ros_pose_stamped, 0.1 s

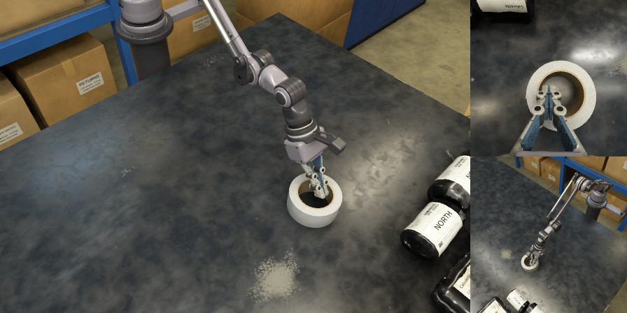R 710 -15 40, 50 1 -86, 0 -100 -1, 0. Camera 954 -484 748, -48 42 -77, 66 75 0
pose: {position: {x: 0.7097, y: -0.0154, z: 0.0403}, orientation: {x: -0.965, y: 0.000, z: -0.261, w: 0.005}}
gripper: {position: 0.0000}

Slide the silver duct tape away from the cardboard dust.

pose: {position: {x: 0.6976, y: 0.0262, z: 0.0401}, orientation: {x: -0.965, y: -0.001, z: -0.261, w: 0.006}}
